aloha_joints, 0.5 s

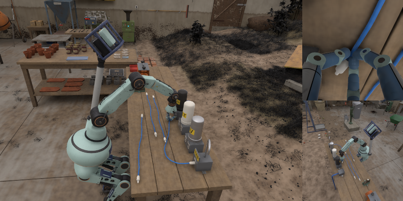R joints -15 29 82 1 57 -147, 532 158 17, -3 7 -100, -94 33 5, 1, tips 0 -13 147, 7 4 147, -3 4 146. Torso joints 92. Base. Camera 161 -1235 1015, 13 86 -50, 99 -12 4
[-0.256, 0.512, 1.435, 0.024, 0.987, -2.571, 0.01, 0.000, -0.013, 0.147, 0.007, 0.004, 0.147, -0.003, 0.004, 0.146, 0.092, 0.000, 0.000, 0.000]

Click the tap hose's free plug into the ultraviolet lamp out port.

[-0.195, 0.327, 1.580, 0.027, 1.004, -2.343, 0.17, 0.000, 0.008, 0.134, -0.019, -0.011, 0.127, 0.020, -0.012, 0.126, 0.093, 0.000, 0.000, 0.000]
